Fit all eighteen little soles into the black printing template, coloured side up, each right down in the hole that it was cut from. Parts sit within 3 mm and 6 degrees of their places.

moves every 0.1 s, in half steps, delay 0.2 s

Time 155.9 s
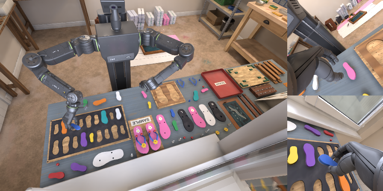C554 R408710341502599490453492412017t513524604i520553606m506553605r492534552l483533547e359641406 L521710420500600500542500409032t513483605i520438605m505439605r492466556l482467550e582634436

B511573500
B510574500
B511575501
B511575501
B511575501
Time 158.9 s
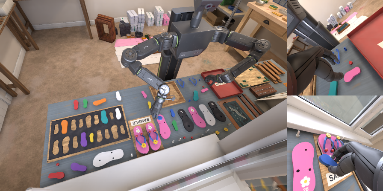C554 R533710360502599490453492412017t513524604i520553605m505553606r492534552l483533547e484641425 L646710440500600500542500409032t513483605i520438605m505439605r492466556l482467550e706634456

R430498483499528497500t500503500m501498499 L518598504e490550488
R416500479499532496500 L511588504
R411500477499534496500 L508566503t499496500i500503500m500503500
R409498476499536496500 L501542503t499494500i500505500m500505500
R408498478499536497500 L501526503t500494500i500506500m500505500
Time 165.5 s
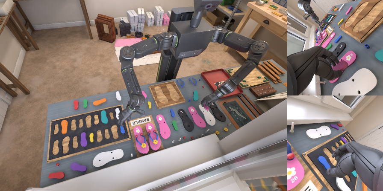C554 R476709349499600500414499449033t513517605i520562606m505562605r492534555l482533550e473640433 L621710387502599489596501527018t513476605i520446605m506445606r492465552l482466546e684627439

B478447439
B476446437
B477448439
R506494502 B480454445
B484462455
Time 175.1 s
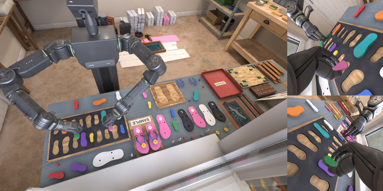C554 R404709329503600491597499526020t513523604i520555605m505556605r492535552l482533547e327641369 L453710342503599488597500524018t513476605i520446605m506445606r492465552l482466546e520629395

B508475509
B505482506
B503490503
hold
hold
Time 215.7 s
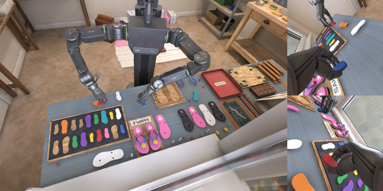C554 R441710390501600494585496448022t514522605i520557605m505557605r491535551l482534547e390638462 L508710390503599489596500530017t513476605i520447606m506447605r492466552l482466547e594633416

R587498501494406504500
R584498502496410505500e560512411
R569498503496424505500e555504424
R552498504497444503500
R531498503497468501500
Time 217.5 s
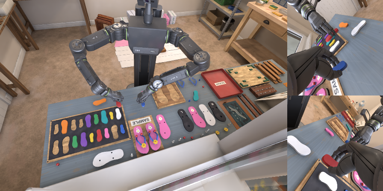C554 R463710390503600491596499530022t512522604i520557605m505557605r491535551l482534547e402641442 L508710390503599489596501530017t513476605i520447606m506447605r492466552l482466547e594633416

B506484500
B509475500
R494500500500500500500 B512466499
R496500501 B515458499
B518452499
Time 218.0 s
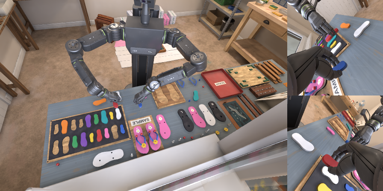C554 R454710387503600491596500530022t512522604i520557605m505557605r491535551l482534547e392641439 L498710387503599489596501530017t513476605i520447606m506447605r492466552l482466547e584633413

B520446499
B522441499
B523437499
B524435499
B525433498
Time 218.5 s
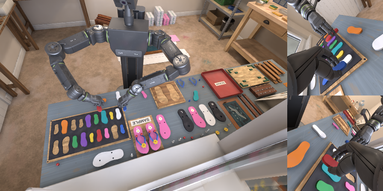C554 R424710378503600491596500529022t512522604i520557605m505557605r491535551l482534547e363640430 L468710378503599489596501529017t513476605i520447606m506447605r492466552l482466547e555633403

Rt501503500 B525432498
B525432499
B524435499
B523438499
R503498503 B522442499
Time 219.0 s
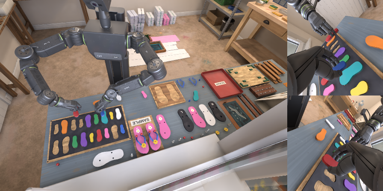C554 R387710367503600491596500529022t513522605i520557605m505557605r491535551l482534547e327640420 L432710367503599489596500529017t513476605i520447606m506447605r492466552l482466547e519633392

B520446499
B517453499
B515460499
B512468500
B509475500
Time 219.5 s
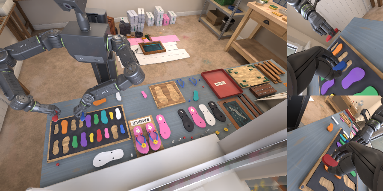C554 R359710359503600491596499528022t513522605i520557605m505557605r491535551l482534547e299640412 L404710358503599489596500528017t513476605i520447606m506447605r492466552l482466547e491633383

B506484500
hold
hold
Lt499495499i500503499
hold
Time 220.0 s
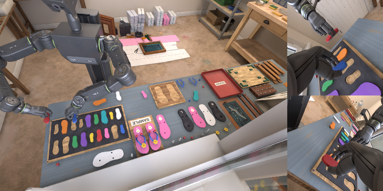C554 R352710356503600491596499528022t513522605i520557605m505557605r491535551l482534547e292640409 L396710356503599489596500528017t513476605i520447606m506447605r492466552l482466547e484633381

hold
hold
hold
hold
Lt502495499
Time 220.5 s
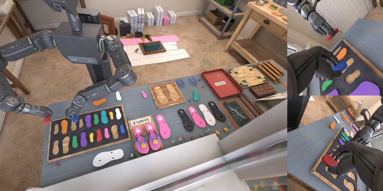C554 R352710356503600491596500528022t513522605i520557605m505557605r491535551l482534547e292640409 L397710356503599489596500528016t511476605i520448606m506447605r492466552l482466547e484633381

hold
hold
L508524503500496500500
L513552500500494500500
L517582500500492500500
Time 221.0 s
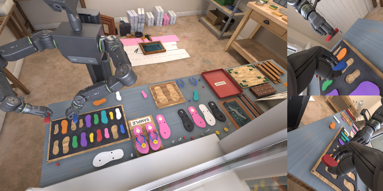C554 R352710356503600491596500528022t513522605i520557605m505557605r491535551l482534547e292640409 L397710356503599489596501529016t513476605i520447606m506447605r492466552l482466547e484633381

L517594500500492500500
L512578502
L507550505498498499500
L502524505
L499512508500500500500
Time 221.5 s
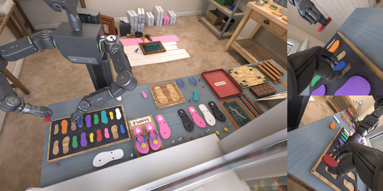C554 R353710356503600491596500528022t513522605i520557605m505557605r491535551l482534547e292640409 L400726356504599489594500533016t513476605i520447606m506447605r492466552l482466547e484646381

L499506508504500501500
L499504510509500503500
L500504506513500505500
L502504501517500506500t500496499i500502500
L501502498515500505500t501499500i500501500m500501500e479470488
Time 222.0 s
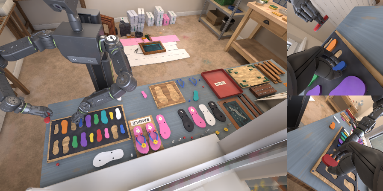C554 R353710356503600491596500528022t513522605i520557605m505557605r491535551l482534547e292640409 L399728357502600493594500533016t512476605i520447606m506447605r492466552l482466547e484647381

L501502496511500504500t501501500i500499500m500499500
Lt501501500i500498500m500498500
R504498501 L503498499t501502500i500497500m500497500
R513498500 L502482501t500503500i500497500m500497500
R526498499 L504458501500498500500t500503500i500497500
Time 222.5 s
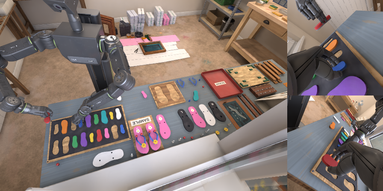C554 R353710356503600491596500528022t513522605i520557605m505557605r491535551l482534547e292641409 L399728356500600500594500533019t513478605i520446606m506445605r492466552l482466547e481643380

R550498497500498500500 L518422498500488500500t500507500i500492500m500493500r500500501l500500501
R570498495 L538396495500476500500t500509500i500489500m500490500r500500502
R585498494e547500453 L571404485500452500500t500507500r500501502l500500501
R591500494497498501500e552496451 L601432479500432500500r500500502l500500501
R594504493 L622464474500418500500l500500501
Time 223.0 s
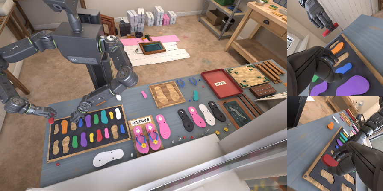C554 R362710355503600492596500529022t513522605i520557605m505557605r491535551l482534547e297641404 L404714355500600500590500544040t512487605i520434606m506435605r492466553l482466548e489635383

R592510493497496501500 L630486470500412500500r500500501e591518560
R590522492 L632494469500412500500
R587536493 L632500469500410500500l500501501
R572552494 L632500469501410498500r500500501
R554558496e552536474 L632500469501410498500e544510543
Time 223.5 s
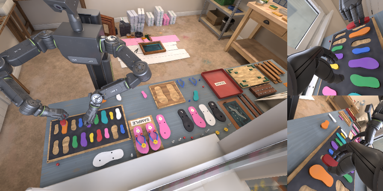C554 R379712353502600491595501531022t513522605i520557605m505557605r491535551l482534547e306641397 L427709349499600501555500584042t512488605i520433606m506433605r492466555l482466549e505637393

R530546500e533528486 L632500469499410497500e536504536
R513526500e520514492 L632500471499410497500e528502529
R503510503498498499500 L632500471499410497500e519506524
R499502502 L632500471501410498500e515502518
L632500469501410498500
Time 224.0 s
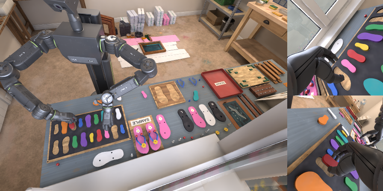C554 R389721352502600491595501531022t513522605i520557605m505557605r491535551l482534547e315647391 L457709342499600500487500599042t512488605i520433606m506433605r492466556l482467550e516639404

R499498502500500500500 L632500469501410496500
L632500469501410496500
L625500471501414496500e490488486
L604500476499428497500e486478480
L576500483499446497500e487474478
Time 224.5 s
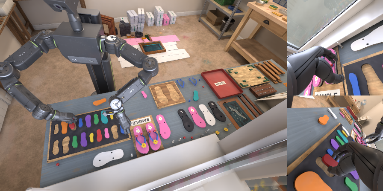C554 R389721353502600490595501532022t513522605i520557605m505557605r491535551l482534547e315647391 L485710335499600501431499572042t512488605i520433606m506433605r492466556l482467550e517640406

L546498491499468497500e486484485
hold
hold
hold
hold
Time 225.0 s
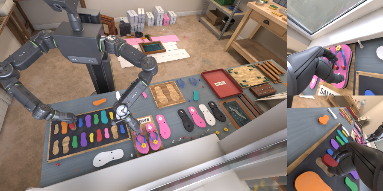C554 R389721353502600490595501532022t513522605i520557605m505557605r491535551l482534547e315647391 L495710332500600500415500553042t512488605i520433606m506433605r492466556l482467550e515636403

hold
hold
R497498501 L497498503
R497498503 L495498502
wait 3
L499498502
hold
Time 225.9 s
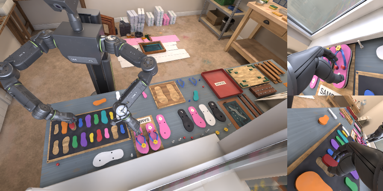C554 R388721353502600490595501532022t513522605i520557605m505557605r491535551l482534547e315647391 L494710332500600500416500554042t512488605i520433606m506433605r492466556l482467550e515636403

R497502501 L499496502
R498516499500502500500 L499486502
R498532499 L499474502e498482499
R497536501 L499464502e498472499
R499528502 L499462502e498472499
R498518506 L499472502
R497510508 L499484502
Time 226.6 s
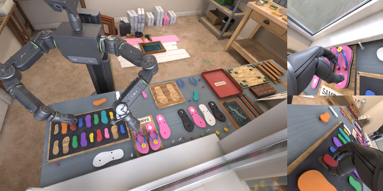C554 R388727352502600491595501531022t513522605i520557605m505557605r491535551l482534547e316650391 L495705332500600500416500554042t512488605i520433606m506433605r492466556l482467550e515633404

R497506509502500501500t500504499
R497502509506500500500
R498502506512500502500
R499502502514500503500t500503499m500499500
R501504498511500504500t500501500i500499500
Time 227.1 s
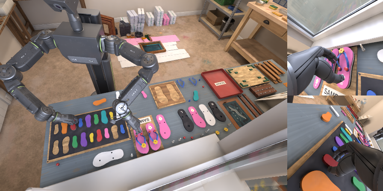C554 R388728354502600493595500531022t513522605i520557605m505557605r491535551l482534547e316652392 L495703332500600500416500554042t512488605i520433606m506433605r492466556l482467550e516632404

R501502498509500503500t500499500i500501500m500501500
R501502498t500498500i500502500
R500498500t500498500i500502500m500502500 L499498502
R498482499t500497500i500503500m500503500
R501460503500502500500t499497500m500503500
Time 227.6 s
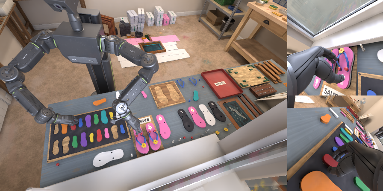C554 R388728353500600500595500531025t513521604i520559605m505558605r491535551l482534547e319653390 L495703332500600500416500554042t512488605i520433606m506433605r492466556l482467550e516632404

R512422515500506500500t499497500r500500501l500500501e484448498
R528396535500510500500r500500502e479426499
R557404567500518500500t500499500l500500501e489418496
R578430592500524500500r500500502l500500501e502426494
R578462590501524498500l500500501e516442491
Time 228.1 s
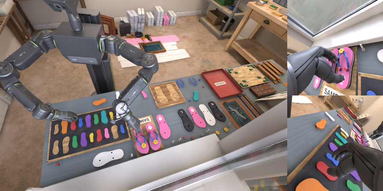C554 R392714357499600500597501526031t513518604i520561605m505561605r491534553l482534548e316642390 L495703332500600500416500553042t512488605i520433606m506433605r492466556l482467550e516632404

R563482574501518498500e523458489
R535494544503512499500r500500501l500500501e522476491
hold
R504500508501502498500
Rr500499501
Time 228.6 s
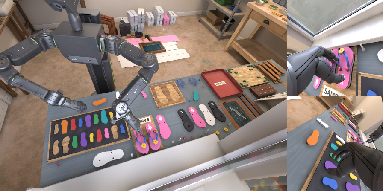C554 R404710370499600500599501514031t513518604i520561605m505561605r491534555l481534549e319633389 L495704332500600500416500554042t512488605i520433606m506433605r492466556l482467550e515631404

hold
Rl501499500
B499502501
B496509506
Rl500500501 B490519513
B485529519
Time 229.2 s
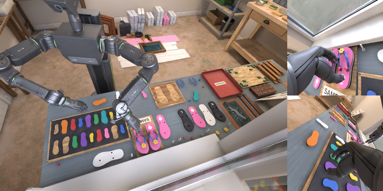C554 R405710371500600500599500514031t513518604i520561605m505561605r491533556l482533549e321633389 L495703333500600500415500553042t512488605i520433606m506433605r492466556l482467550e517632405

B480538525
B476546530
B472552535
B470556538
B468559540
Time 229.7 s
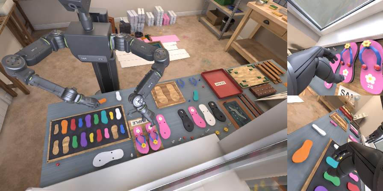C554 R432710380500600500597500523031t513518604i520561605m505561605r491533556l482533550e350633391 L526703350500600500411500546042t512488605i520433606m506433605r492466556l482467550e544632426

B467561541
R499498504 B466561541
B468559540
B470556537
B473551534
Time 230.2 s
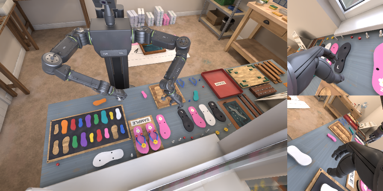C554 R473710399500600500594500535031t513518604i520561605m505561605r491533556l482533550e386633398 L570703381500600500406500534042t512488605i520433606m506433605r492466556l482467550e575632456

B477544529
B481535524
B486526518
B491517512
hold
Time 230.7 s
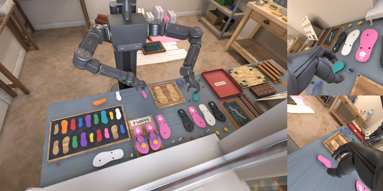C554 R509710422500600500588500547031t513518604i520561605m505561605r491533556l482533550e423633411 L607704416500600500402500522042t512488605i520433606m506433605r492466556l482467550e603632492

hold
hold
hold
hold
hold
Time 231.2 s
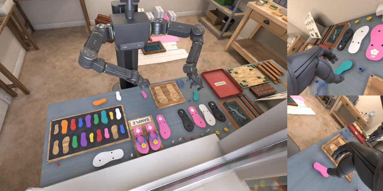C554 R511710423500600500588500548031t513518604i520561605m505561605r491533556l482533550e426633411 L610703419500600500402500521042t512488605i520433606m506433605r492466556l482467550e605632494

hold
hold
hold
R499524504 L510502508
R498554506 L524512515
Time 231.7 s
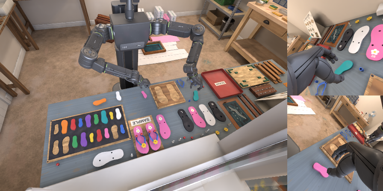C554 R512710424500600500588500548031t513518604i520561605m505561605r491533556l482533550e426633411 L610703420500600500402500521042t512488605i520433606m506433605r492466556l482467550e605632494

R500586506 L541538523
R500600506e523564500 L547564528500498500500
R499588504 L551578529
R497566501t500503500i500497500m500497500 L549580528e501530504
R497542501t500505500i500495500m500495500 L541566523e499520496
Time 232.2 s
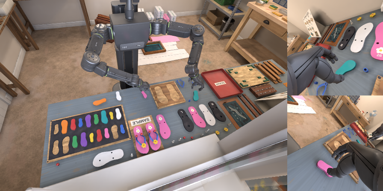C554 R512723424500600500588500548031t513518604i520561605m505561605r491533556l482533550e430642411 L617710423500600500402500520042t512488605i520433606m506433605r492466556l482467550e606636497

R497526503i500495500m500495500 L527554518e497518490
R497514501t500504500i500495500m500495500 L515544512
Rt500504500i500495500m500495500 L506542506
Rt500499500i500495500m499500500 L501540503
Rt500503499i499499499m500499499 L499538502t500497500i500503500m500503500
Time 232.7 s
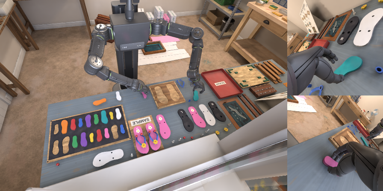C554 R512731425500600500588500548021t513522605i520555605m506555605r491533556l482533550e431647411 L624724427500600500402500520042t512488605i520433606m506433605r492466556l482467550e606640497

Rt500505499r500501498l501500498 L497530501t500495500i500505500m500505500
R497496501t500506499i499499500m500497500r500500498 L497522501t500495500i500505500m500505500
R497484501i500498500m500497500r500500497 Lt500495500i500506500m500505500
R497468501t500504499r500500498l500500498 Lt500495500i500507500m500505500
R499446502i500497499m500497499 L497500501t500500499i500502500m500505500
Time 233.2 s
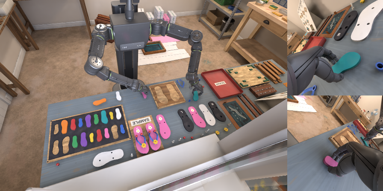C554 R512731425500600500588500548019t513523604i520555605m505555605r491534554l482533549e431647411 L624730427500600500402500520034t512484605i520437606m506438605r492466556l482467550e605643495

R497424501 Lt500496499i499503499m499502499r500500499
R485406499500504500500e473434499 Lt501495499m499500499r500500498l501500499e498502493
R470402496498508499500e456424503 L497496501i500502499r500500497l501500498
R445422489498514499500e435432509 L497484501
R423452485497518501500e421446514 L497468501m500501500
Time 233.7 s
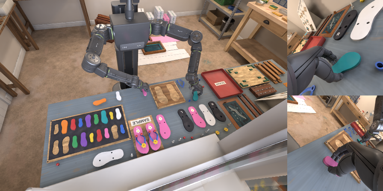C554 R511718424500600500588500547018t513523604i520554605m505554606r492534552l482533547e426635411 L624731427500600500402500520030t512483604i520441605m505440605r492466554l482467549e605643494

R407478480497522501500e410470519 L497444501
R399492479496524501500e398492525 L496422501
R397498478496524501500e384514533 L478404496500508500500e513472530
R398498476496524501500e383530541 L455400490500520500500e511470529
R398500476496524501500e387534549 L414422478502540501500
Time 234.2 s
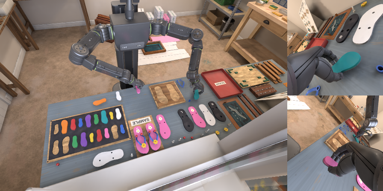C554 R495710420500600497594501534018t513523604i520554605m505554606r492534552l482533547e407629416 L624722427500600500402500520030t513483604i520440605m505440605r492466553l482467548e606639498

R400500477494524500500 L380450468502556501500
R398502476494524500500 L355478461501568503500
R400500477494524498500e400526571 L345492459501572503500e492494469
R400500477496524499500 L343498459501574503500e486494455
R399500479496524499500 L340498460501576503500t499497500r500499499l500499499e482494445
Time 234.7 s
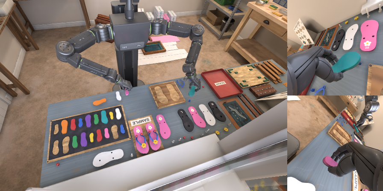C554 R474710415500600493599501517018t513523604i520554605m505554606r492534552l482533547e384634428 L604710421500600501414500550029t513482604i520440605m505440605r492466553l482467548e606636499

R399498479496524501500 L341500458501576504500e480494442
R404498478496524501500 L341500458501576504500e472494430
R419498482496520499500 L341500458501576504500t500496499i499503500m501502499e469492427
R441500487496514499500 L340500460501576504500e462496423
R467500492 L341500458500576506500e453496417
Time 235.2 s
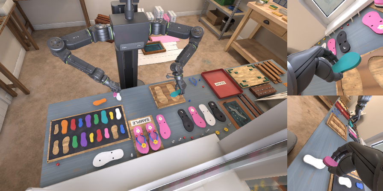C554 R454710410500600490600500500018t513523604i520554605m505554606r492534552l482533547e368638444 L571709413499600502451498587029t512482605i520440605m505440605r492465552l482466547e602634486

R484500496 L341502458500574506500
L341502458500574506500
L341500458500576506500e433496414
L340500460500576506500e421492412
L341498458500576506500t502496499m499501500e410488413
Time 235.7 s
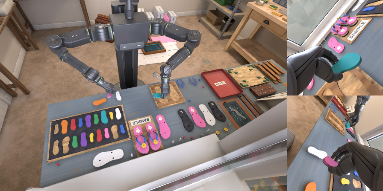C554 R448710408500599489600500495018t513523604i520554605m505554606r492534552l482533547e366638448 L539710404498600504502496600029t512482604i520441605m506441605r492465552l482466547e591633470

L341500458499574508500e401492416
R501498503 L341498458497574508500e387494417
L341498458497574508500e388510428
L345498459497572508500
L370498466497560508500
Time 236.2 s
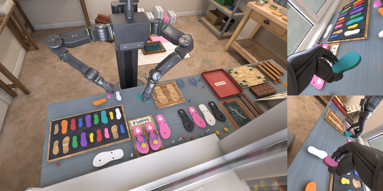C554 R447710408500599489600500495018t513523604i520554605m505554606r492534552l482533547e366638448 L510710396497600506549496587029t513482604i520441606m505441605r492465552l482466547e575631456

L402498476497544508500t500496500
L445498487498526506500
hold
hold
hold
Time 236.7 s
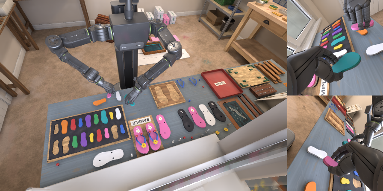C554 R447710408500599489600500495018t513523604i520554605m505554606r492534552l482533547e366638448 L485709389496600506579499561029t512482604i520441606m505441605r492465552l482466547e558640446

L499498502
hold
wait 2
R503498503 L504498501
hold
hold
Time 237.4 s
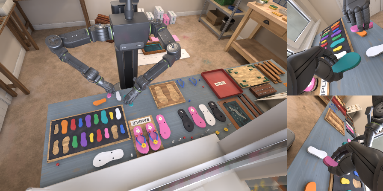C554 R448710408500599489600500495018t513523604i520554605m505554606r492534552l482533547e366638448 L484710389496600506580500560028t512482604i520441606m505441605r492465552l482466547e558640446

R503498503 Lt499496499
hold
hold
hold
B502498499
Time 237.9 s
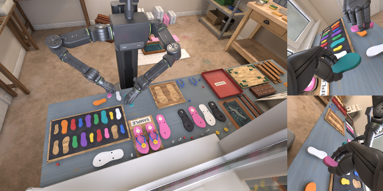C554 R448710409500599489600500495018t513523604i520554605m505554606r492534552l482533547e366638448 L484710389496600506580500560028t511482604i520441606m505441605r492465552l482466547e558641446

B507494495
B515487490
B523480485
B530473480
B536468475
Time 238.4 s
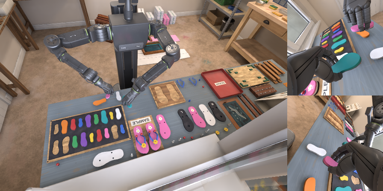C554 R443709403499599489600500493018t513523604i520554605m505554606r492534552l482533547e361638444 L479709383495600506581500558028t511482604i520441606m505441605r492465552l482466547e553641438

Lt501497500 B541463471
B546459468
B549455466
B551453464
B552452463
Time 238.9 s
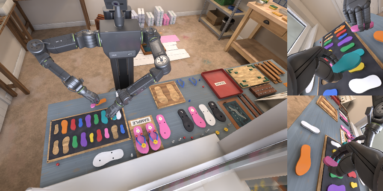C554 R417710381498599489598500482018t513523604i520554605m505554606r492534552l482533547e340638430 L450709357496600506587500549029t511482604i519441606m505441605r492465552l482466547e531641403

B552453463
B550454465
R503498503 B548456467
B544460469
B539465472
